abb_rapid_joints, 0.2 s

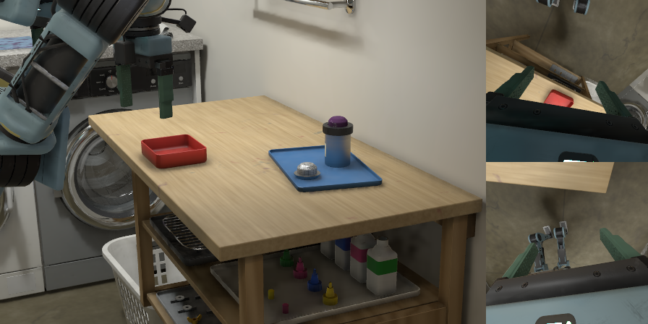R joints 24 135 43 123 -40 84 -127, 361 -237 228, 0 0 -100, 0 -100 0, 110. L joints 159 25 -76 109 -52 104 -88, 358 72 264, 0 0 -100, 0 100 0, 110. Torso joints 267. Base. Camera -388 -1378 543, 62 73 -30, 76 -65 -2
T_ROB_R: MoveAbsJ [24.0,135.4,43.5,122.7,-39.8,84.1,-127.3], vmax, fine, tool0;
T_ROB_R: g_MoveTo 110.0;
T_ROB_L: MoveAbsJ [158.6,25.1,-76.4,108.7,-51.5,103.8,-87.7], vmax, fine, tool0;
T_ROB_L: g_MoveTo 110.0;
Set_torso [266.8];
Set_base [0.0,0.0,0.0];

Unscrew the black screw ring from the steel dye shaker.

! wait
